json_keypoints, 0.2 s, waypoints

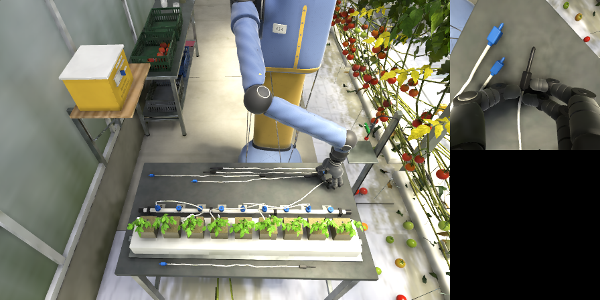R 614 275 782, 1 0 -100, 74 68 0, 8, tips 0 -19 158, 15 17 160, -15 6 160. Base. Camera 1507 -84 2056, -63 -13 -77, -15 99 -4
{"arm": {"points": [613.7, 275.1, 901.7, 604.2, 265.3, 781.7, 624.8, 284.3, 781.8], "thumb": [0.0, -19.0, 158.1], "index": [15.2, 17.2, 159.5], "middle": [-15.2, 5.6, 159.9]}, "base": [0.0, 0.0, 0.000]}

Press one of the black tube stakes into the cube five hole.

{"arm": {"points": [613.0, 274.3, 899.7, 604.6, 265.5, 779.7, 622.6, 282.2, 779.7], "thumb": [0.0, -15.0, 157.1], "index": [15.2, 15.2, 158.5], "middle": [-15.2, 4.7, 158.8]}, "base": [0.0, -0.3, 0.000]}
